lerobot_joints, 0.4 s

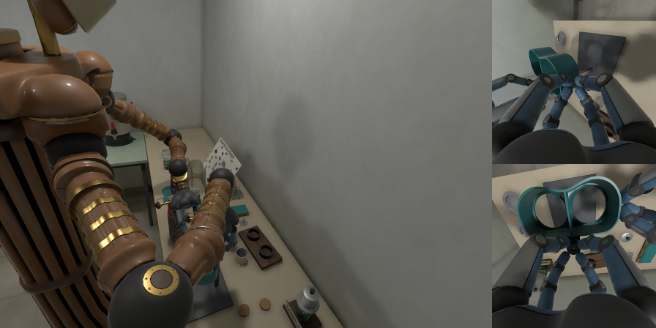R joints 77 86 -106 139 75 -83 26, 441 -323 265, 0 0 -100, 79 61 0, 26, tips 0 -24 179, 22 3 178, -3 21 177, -24 -2 179. L joints 35 53 -111 131 38 -53 60, 371 -211 229, 5 -74 -67, -73 43 -53, 13, tips 0 17 179, 16 0 179, 1 -16 179, -16 0 179. Torso joints 428. Base. Camera 237 -869 948, 40 77 -50, 91 -40 10
{"right_j1.pos": 77.3, "right_j2.pos": 86.0, "right_j3.pos": -106.0, "right_j4.pos": 138.9, "right_j5.pos": 75.0, "right_j6.pos": -82.8, "right_j7.pos": 25.7, "right_grip.pos": 13, "right_thumb_x.pos": 0.0, "right_thumb_y.pos": -23.8, "right_thumb_z.pos": 179.3, "right_index_x.pos": 21.5, "right_index_y.pos": 3.0, "right_index_z.pos": 178.4, "right_middle_x.pos": -3.2, "right_middle_y.pos": 21.3, "right_middle_z.pos": 177.4, "right_ring_x.pos": -24.0, "right_ring_y.pos": -1.7, "right_ring_z.pos": 178.8, "left_j1.pos": 35.0, "left_j2.pos": 53.4, "left_j3.pos": -111.2, "left_j4.pos": 130.7, "left_j5.pos": 37.5, "left_j6.pos": -53.0, "left_j7.pos": 60.4, "left_grip.pos": 7, "left_thumb_x.pos": 0.0, "left_thumb_y.pos": 16.5, "left_thumb_z.pos": 178.8, "left_index_x.pos": 15.7, "left_index_y.pos": 0.2, "left_index_z.pos": 178.8, "left_middle_x.pos": 0.8, "left_middle_y.pos": -16.3, "left_middle_z.pos": 178.9, "left_ring_x.pos": -15.9, "left_ring_y.pos": 0.3, "left_ring_z.pos": 178.5, "t1.pos": 427.7, "forward.pos": 0.0, "left.pos": 0.0, "turn_left.pos": 0.0}

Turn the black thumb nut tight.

{"right_j1.pos": 76.7, "right_j2.pos": 88.5, "right_j3.pos": -107.1, "right_j4.pos": 138.9, "right_j5.pos": 75.8, "right_j6.pos": -80.1, "right_j7.pos": 7.4, "right_grip.pos": 19, "right_thumb_x.pos": 0.0, "right_thumb_y.pos": -27.8, "right_thumb_z.pos": 179.3, "right_index_x.pos": 28.5, "right_index_y.pos": -0.1, "right_index_z.pos": 178.1, "right_middle_x.pos": 0.3, "right_middle_y.pos": 29.4, "right_middle_z.pos": 178.7, "right_ring_x.pos": -27.7, "right_ring_y.pos": -0.5, "right_ring_z.pos": 178.6, "left_j1.pos": 34.9, "left_j2.pos": 53.5, "left_j3.pos": -111.0, "left_j4.pos": 130.8, "left_j5.pos": 37.6, "left_j6.pos": -53.2, "left_j7.pos": 60.5, "left_grip.pos": 7, "left_thumb_x.pos": 0.0, "left_thumb_y.pos": 16.4, "left_thumb_z.pos": 178.7, "left_index_x.pos": 15.7, "left_index_y.pos": 0.0, "left_index_z.pos": 178.7, "left_middle_x.pos": 0.7, "left_middle_y.pos": -17.4, "left_middle_z.pos": 179.9, "left_ring_x.pos": -16.2, "left_ring_y.pos": 0.4, "left_ring_z.pos": 178.7, "t1.pos": 425.9, "forward.pos": 0.0, "left.pos": -0.2, "turn_left.pos": 0.0}
